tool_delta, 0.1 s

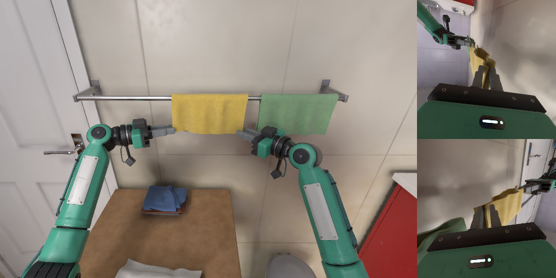R 112 299 604, -70 1 71, -71 8 -70, 16. L -126 291 612, 95 -1 31, -31 -2 95, 16. Base. Head 0 28. Camera 1459, 0 47 88, 100 0 0

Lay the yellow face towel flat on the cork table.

R500500500500499501488 L500500500500500500484 B500500500 E500501
